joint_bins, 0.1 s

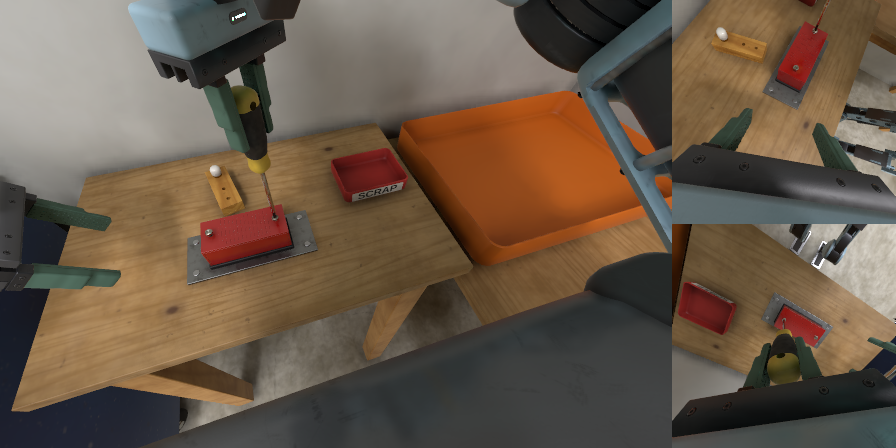R joints 138 12 -82 85 109 -104 -146, 476 -9 217, -3 0 -100, -68 74 2, 31. L joints 142 68 -108 123 113 -56 -27, 452 207 108, 14 -55 -82, -97 -26 1, 85. Torso joints 368. Base. Camera 197 -22 399, 56 -17 -81, -30 -96 0

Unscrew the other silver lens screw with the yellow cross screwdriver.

129 128 128 127 128 127 128 0 128 128 128 128 128 128 128 197 128 128 128 128
